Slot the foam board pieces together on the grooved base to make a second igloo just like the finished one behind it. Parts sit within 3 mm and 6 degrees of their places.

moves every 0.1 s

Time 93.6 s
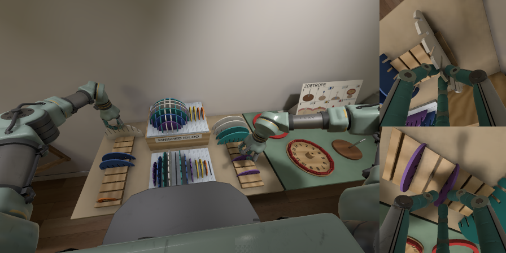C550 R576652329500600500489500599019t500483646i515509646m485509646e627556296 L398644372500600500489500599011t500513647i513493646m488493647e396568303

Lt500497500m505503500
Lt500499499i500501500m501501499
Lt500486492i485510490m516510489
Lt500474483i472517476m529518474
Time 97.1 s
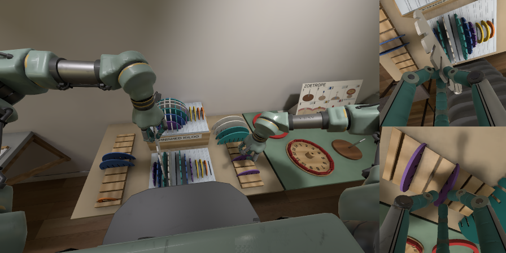C550 R576652329500600500489500599019t500483646i515509646m485509646e626556296 L472599319499600498596502527000t500509645i506494643m496494644e402535304

L551532483499520499500
L533551489499513499500
L517565493
L505573497
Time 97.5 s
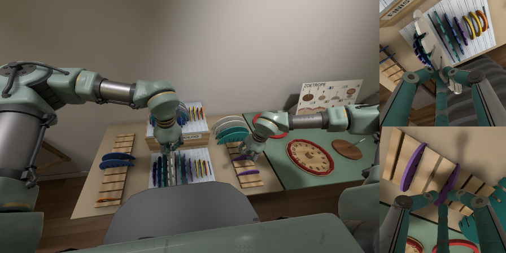C550 R576652329500600500489500599019t500483646i515509646m485509646e626556296 L483617315499600497599502512000t500509645i506494643m496494644e414544312

L500574498
L499563498
L499549498
L500529499
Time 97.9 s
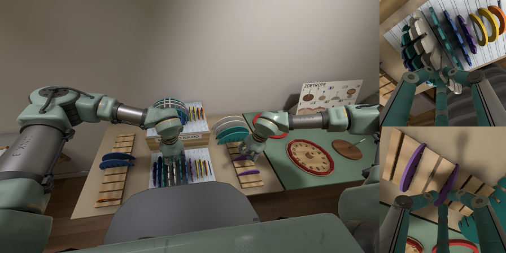C550 R576652329500600500489500599019t500483646i515509646m485509646e626556296 L484638315499600496599501512000t500509645i506494643m496494644e416559314

hold
hold
L498500499501500500500
hold
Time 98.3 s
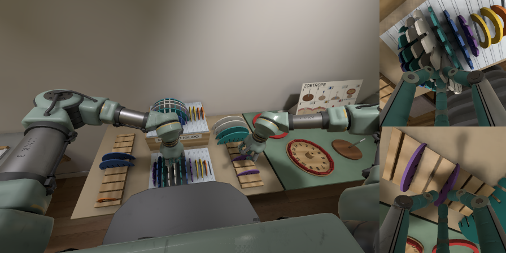C550 R576652329500600500489500599019t500483646i515509646m485509646e626556296 L483640315499600497599501512000t500509645i506494643m496494644e417562314

hold
hold
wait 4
Rt500507500i511506500m489506500
hold
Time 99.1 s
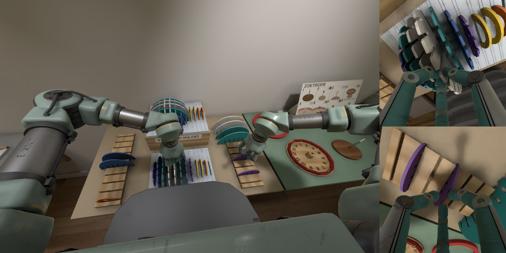C550 R576652329500600500489500599023t500486646i520511646m481512646e626556296 L483640315499600497599501512000t500509645i506494643m496494644e416562314

hold
hold
hold
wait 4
R499502501 L497501498500500499500
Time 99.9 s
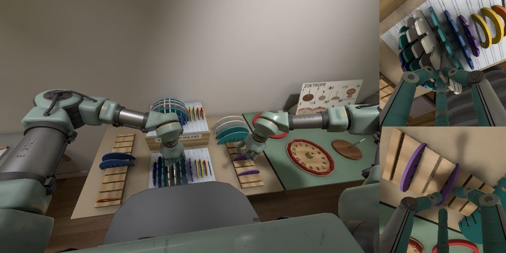C550 R576652329500600500489500599031t500490646i526515647m474515646e626556296 L483640315499600497599501512000t500509645i506494643m496494644e416562314

R499507503 L497504497500500498500
R499514502 L497507497
R499518501 L498508498
R499517499 L498507500
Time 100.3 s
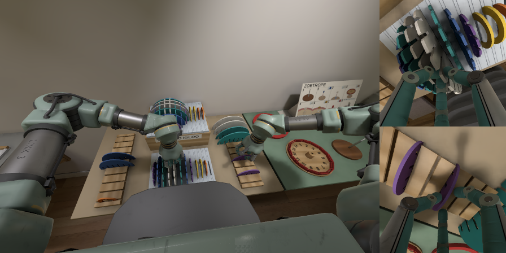C550 R576657330500600499489501599031t500490646i526515647m474515646e625558298 L483642315501600497599500512000t500509645i506494643m496494644e415563313

R500512498 L499504503
L499502501501500500500
R499501498 L500501497503500500500
hold
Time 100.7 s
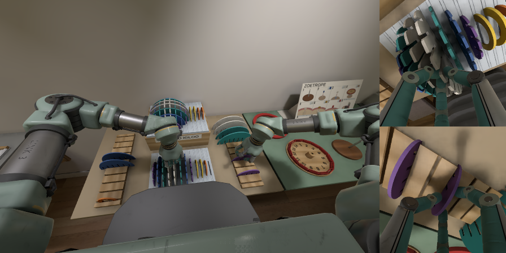C550 R576660330500600500489500599031t500490646i526515647m474515646e624560298 L483644315500600499599500512000t500509645i506494643m496494644e415564313

hold
hold
hold
Lt500476484i475517477m526518476
Lt500491496i490506494m510507494
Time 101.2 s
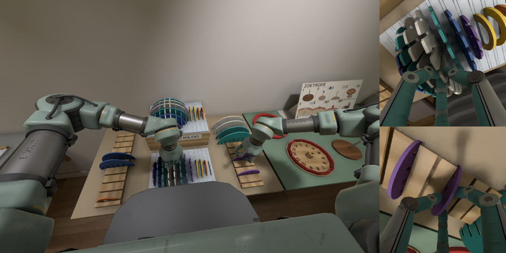C550 R576660330500600500489500599031t500490646i526515647m474515646e624560299 L483644315500600500599500512000t500509645i506494643m496494644e415564313

Lt500501500i501500500m499500500
Lt500502500i502499500m499499500
Lt500502499i502499499m498499499
Lt500502499i502499499m497499499
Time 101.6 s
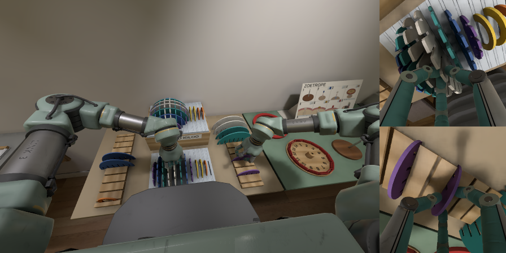C550 R576660330500600500489500599031t500490646i526515647m474515646e624560299 L483644315500600500599500512006t500512646i508493644m494493645e415564313

Li501500500
Lt500502499
Lt500502500i501500501m497499501
Lt500503501i503499502m496499502
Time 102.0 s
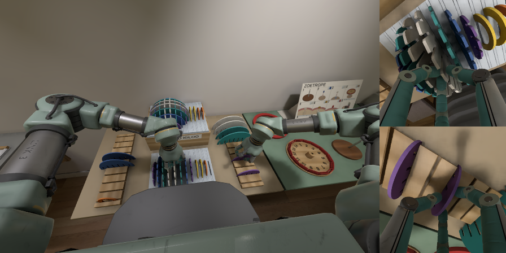C550 R576659330500600500489500599031t500490646i526515647m474515646e624560299 L483644315500600500599500512010t500515645i510492644m491492644e415564313

Li504499502m495499502
Lt500502501i504499502
Li503499501m497500501
hold
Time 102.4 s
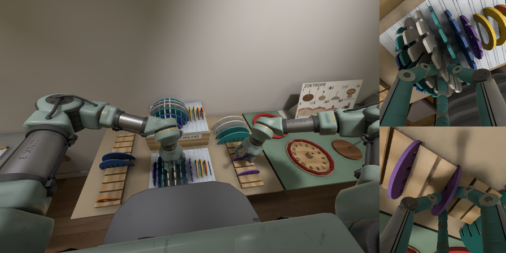C550 R576659330500600500489500599031t500490646i526515647m474515646e624560299 L483644315500600500599500512017t500517646i514491646m486491646e415564313

Li502500500
hold
hold
hold
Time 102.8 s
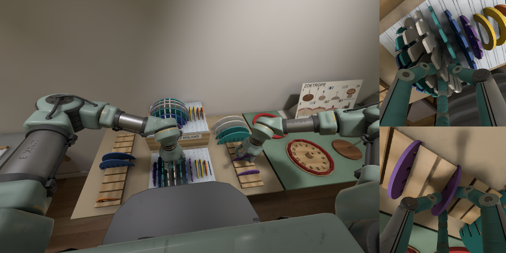C550 R576660330500600500489500599031t500490646i526515647m474515646e624560299 L483644315500600500599500512018t500517646i515491646m486492646e415564313

Rt500506497
hold
Rt500506497
Rt500505498
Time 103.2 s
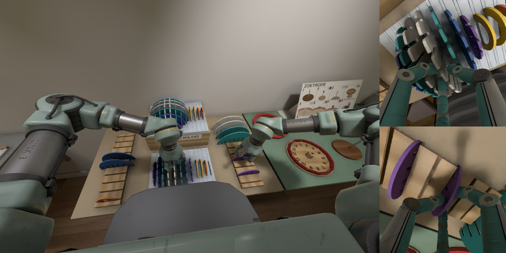C550 R576660330500600500489500599027t500496643i526515647m474515646e624560299 L483644315500600500599500512018t500517646i515491646m486492646e415564313

hold
Rm499500501
Rt500503499m499499501
Rm499498500
Rm500497500
hold
Ri500498500m501497499
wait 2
R499490499 L499492499
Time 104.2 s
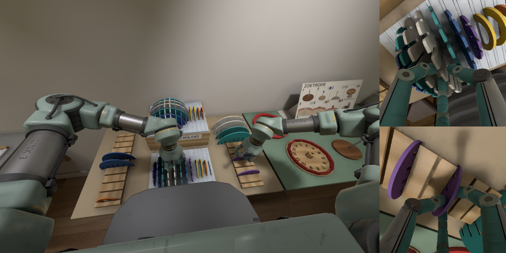C550 R576659330500600500489500599026t500497644i526515647m474515647e624560299 L483644315500600500599500512018t500517646i515491646m486492646e415564313

R499478498 L498484499
R496460499501500500500 L497474499
R491446499 L493469499
R476438500502500500500 L481470500500502500500
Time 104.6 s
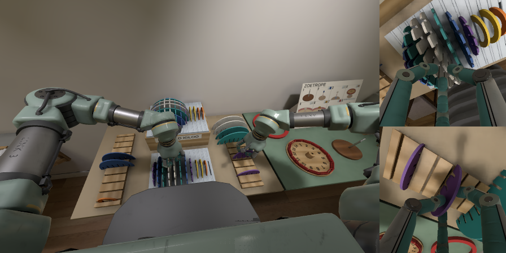C550 R574647330499600501489499599026t500497644i526515647m474515646e626555296 L482636315500600500599500512018t500517646i515491646m486492646e414560313

R460438500502500500500 L466476501500504500500
R443448501503500500500 L452485503500508500500
R432460502503499500500 L441492505500510500500
R424473502503500500500 L436497505500512500500
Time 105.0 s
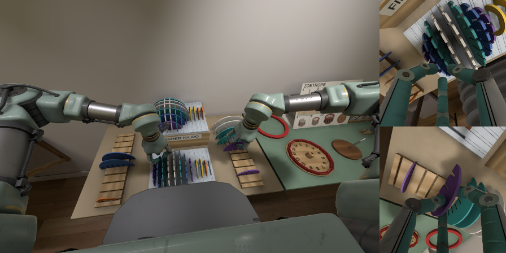C550 R556630332499600504489496599026t500497644i526515647m474515646e619546303 L466631317500600500600500503018t500517646i515491646m486492646e401553307

R421482502503500500500 L435498505500513500500
R419490502504500500500 L436499504500513500500
R418495502504500501500 L436499505500513501500
R418498502504500501500 L435499504500513501500
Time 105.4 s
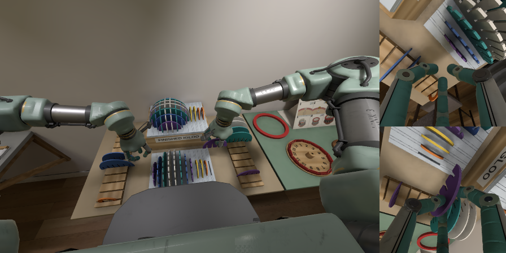C550 R530627333500600508489492599026t500497644i526515647m474515646e599544319 L445631319500600500599500488018t500517646i515491646m486492646e385550294

R418498502504500501500 L435499505500513501500
R418499502504499501500 L435499505500513500500
R418499502504499501500 L436500505500513500500
R419499502504500501500 L437505504500513500500
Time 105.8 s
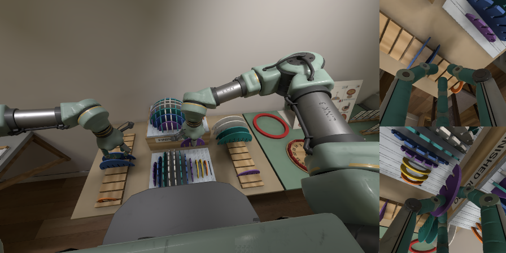C550 R502627335500599512489488599026t500497644i526515647m474515646e572545329 L423631321501600499596499473018t500517646i515491646m486492646e373548280

R421501502504500501500 L440511505501513500500
R433510502 L448521504501511501500
R449520501 L458529503500509501500
R471528501 L474531501500506501500
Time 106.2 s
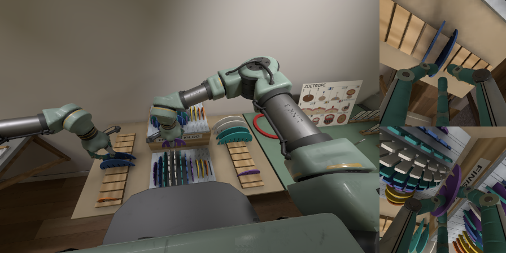C549 R481631336500599515489485598026t500497644i526515647m474515646e550548331 L407639323501600500592499462018t500517646i515491646m486492646e368551272

R488529500 L487527501
R498521500 L496517499
R501510499501500501500
hold
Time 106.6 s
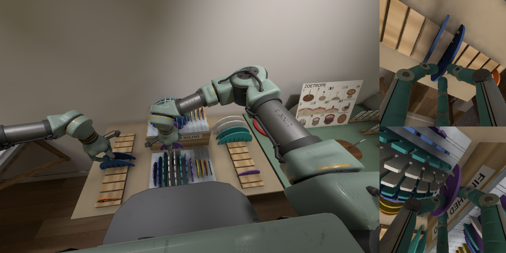C550 R479638336499599515489485598026t500497644i526515647m474515646e545554330 L404645323500600500592500460018t500517646i515491646m486492646e367554271

hold
hold
R501499499
hold
hold
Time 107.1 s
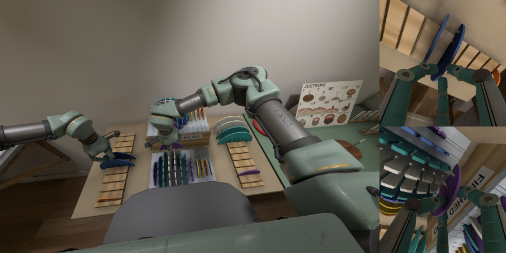C550 R478638336499599516489484598026t500497644i526515647m474515646e545554330 L404645323500600500592500460018t500517646i515491646m486492646e368555271

R504499499 L503498500
R504499499 L503498500
L503498500
hold
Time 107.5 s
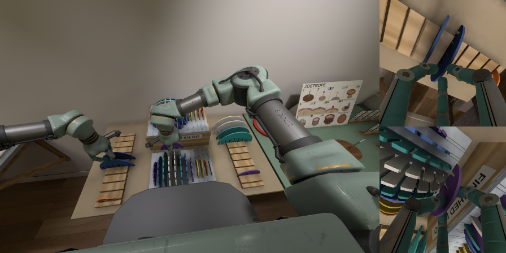C550 R479638336499599516489484598026t500497644i526515647m474515646e546554330 L404645323500600500592500460018t500517646i515491646m486492646e368555272

hold
hold
R501503500498499501500
R501507501497499502500
R501514501
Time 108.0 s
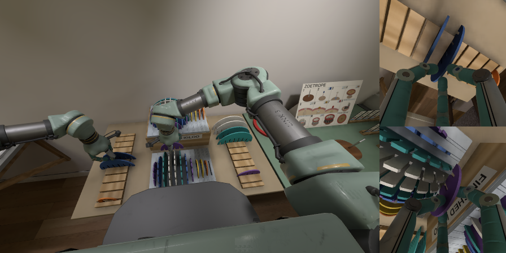C550 R479639336498599514488486598026t500497644i526515647m474515646e546555331 L404645323500600500592500460018t500517646i515491646m486492646e368555272

R501519500
R501522499
R501523498
R501524498
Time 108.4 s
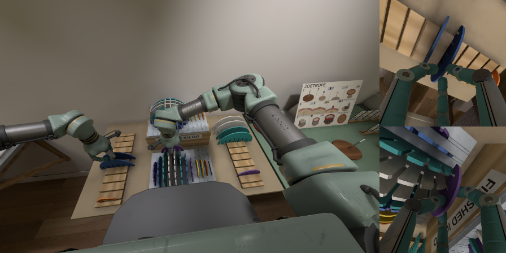C550 R479646336497599513488487598026t500497644i526515647m474515646e546561330 L404645323500600500592500460018t500517646i515491646m486492646e368555272

R501522499
R501517499498500500500
R501511500496500500500
R501510500495500500500
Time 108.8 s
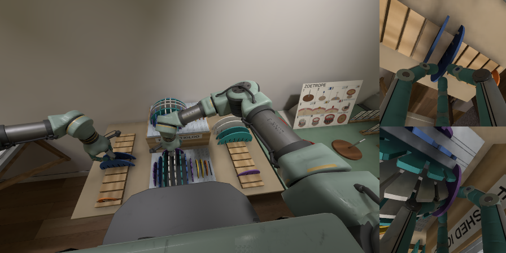C550 R479653336497599511488489599026t500497644i526515647m474515646e545565330 L404645323500600500592500460018t500517646i515491646m486492646e368555272

R501511500495499500500
R501511499
R501509499498500500500
R501505499
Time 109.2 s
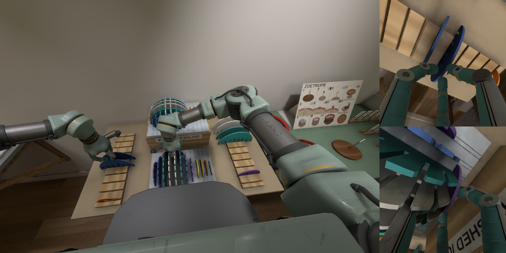C550 R479657336497600506488493599026t500497644i526515647m474515646e545569329 L404645323500600500592500460018t500517646i515491646m486492646e368555272

R501502499
hold
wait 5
Rt500495503i499500500m500501501
hold
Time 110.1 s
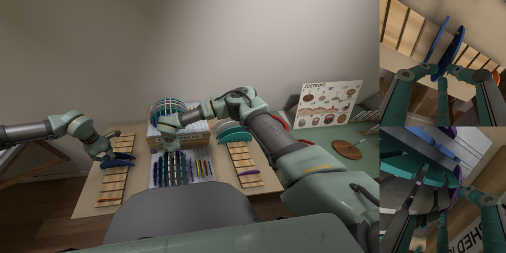C550 R479658336497600506488493599027t500497644i526515647m474515646e545569329 L404645323500600500592500460018t500517646i515491646m486492646e368555272

Rt500494503
R500499499
Rt500497501
Rt500499500m500500499
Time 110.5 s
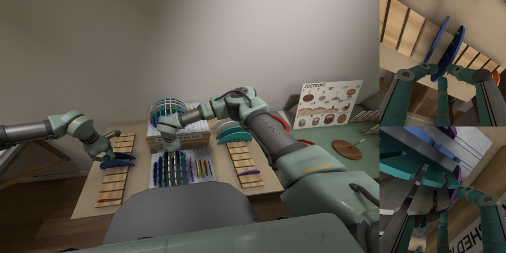C550 R479658336497600506488494599031t500491647i526515647m474516647e544569329 L404645323500600500592500460018t500517646i515491646m486492646e368555272

hold
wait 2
R501489499
R501478500
R501462500i501500500
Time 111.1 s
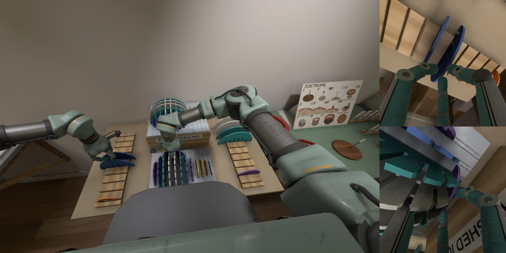C550 R479655336497600506488494599031t500490647i526515647m474516646e545567330 L404645323500600500592500460018t500517646i515491646m486492646e368555271

R503450499
R510448497500501500500
R521454495500503500500e523473503
R539469490499508500500e540483502
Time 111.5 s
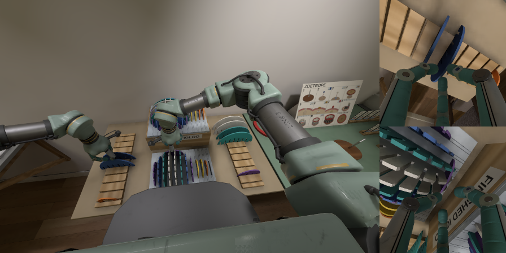C550 R481640336497600507489493599031t500490647i526515647m474516646e549556331 L404645323500600500592500460018t500517646i515491646m486492646e368555272

R557482486499513500500e553490500
R569493483499518499500
R574498481498521499500
R575498481498523499500
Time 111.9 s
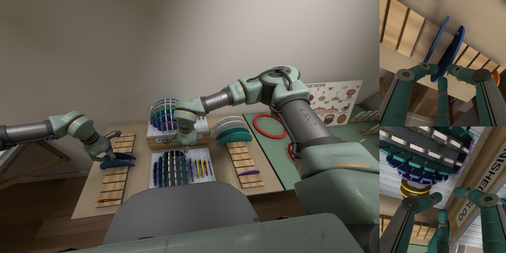C550 R501636331498600506507494600031t500490647i527515647m474516646e568554330 L404645323500600500592500460018t500517646i515491646m486492646e368555272

R575498480498524500500
R575499480498524500500
R575499480498524500500
R575500481498524500500
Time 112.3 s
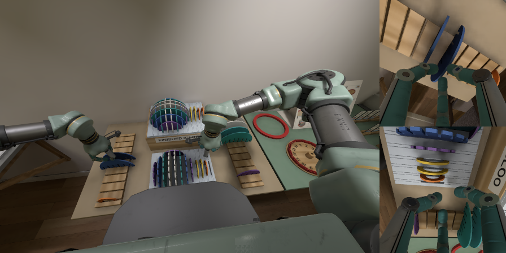C550 R526636325499600504534496594031t500490647i527515647m474516646e593554323 L404645323500600500592500460018t500517646i515491646m486492646e367555272

R575500481498524500500
R575500480498524500500
R575500480498524500500
R575504480498524500500
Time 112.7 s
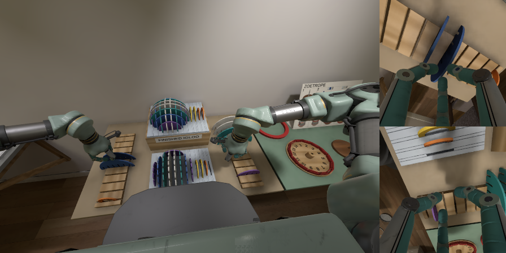C550 R551636319500600502559499581031t500490647i527515647m474516646e617555307 L404645323500600500592500460018t500517646i515491646m486492646e367555272

R573510481498523500500
R565522483499521500500
R555534485499517500500
R538538489499512500500
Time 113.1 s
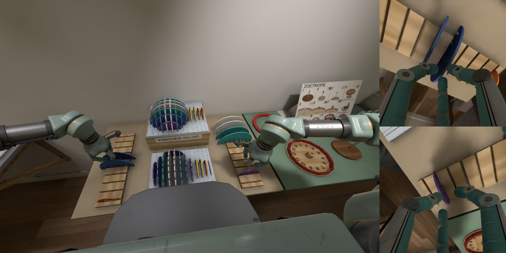C549 R573643314499600500577500564031t500490647i527515647m474516646e633559287 L404645324500600500592500460018t500517646i515491646m486492646e367555272

R522535493
R509523497500503499500
hold
hold
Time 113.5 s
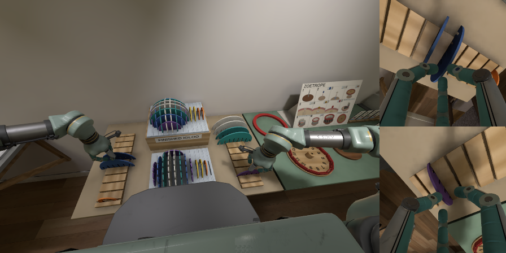C549 R578652312500600499581501559031t500490647i527515647m474516646e635562283 L404645324500600500592500460018t500517646i515491646m486492646e367555272

hold
R500499498
hold
hold
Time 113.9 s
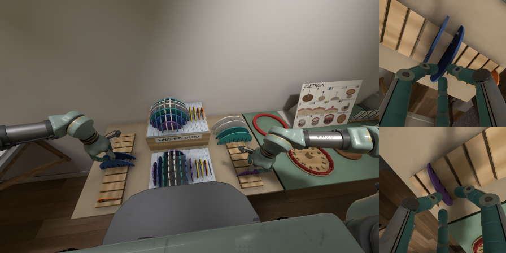C549 R578652312500600500581500559031t500490647i527515647m474516646e635562284 L404645324500600500592500460018t500517646i515491646m486492646e367555272

hold
R499498500
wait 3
R500499499t500498499i498499500
hold
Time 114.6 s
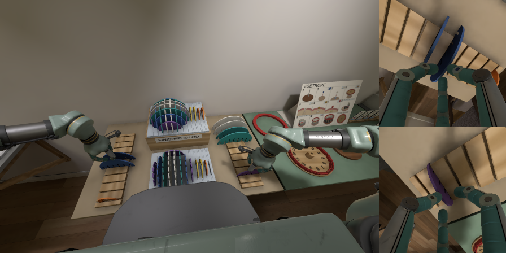C549 R578652312500600500581500559031t500489646i526515647m474516646e635562284 L404645324500600500592500460018t500517646i515491646m486492646e367555272

hold
Rt500498499i498499500
hold
Rt500498499
Rt500498499i498499500
hold
Rt500498500
Rt500497500i498499500
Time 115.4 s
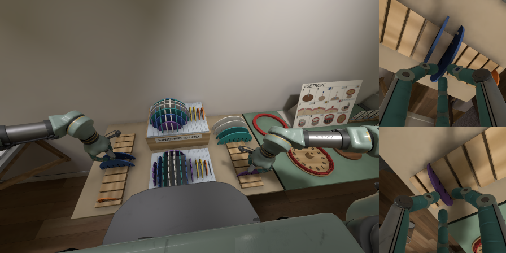C549 R578652312500600500581500559031t500485644i522513647m474516646e635562284 L404645324500600500592500460018t500517646i515491646m486492646e367555272

Rt500496500
hold
Rt500495501i498499500
Rt500495501
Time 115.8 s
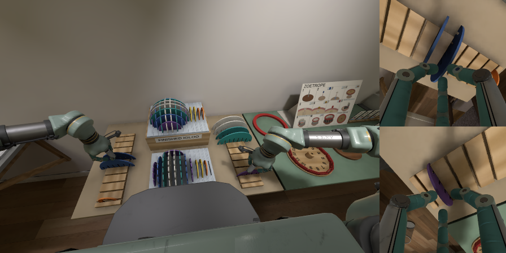C549 R578652312500600500581500559033t500480645i520512647m474516646e635562284 L404645324500600500592500460018t500517646i515491646m486492646e367555272

R501501499t500495501
R501505498t500495501i498499500
R502512497t500495501
R501518497t500495501
